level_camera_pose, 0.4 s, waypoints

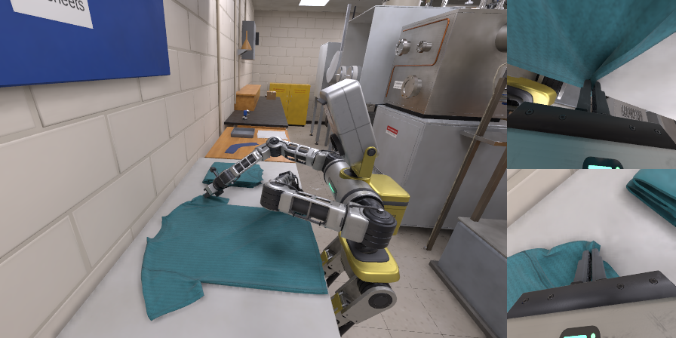R -225 633 1063, -56 73 39, 57 0 82, 5. L 261 634 940, 46 88 10, -21 0 98, 5. Base. Camera 1501, 2 41 91, 100 -4 0
R444658516444573539557500582005 L565658485546588510479500598005 B500500500

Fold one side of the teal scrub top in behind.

R443653515444573538556500583000 L566656484546588511479499598007
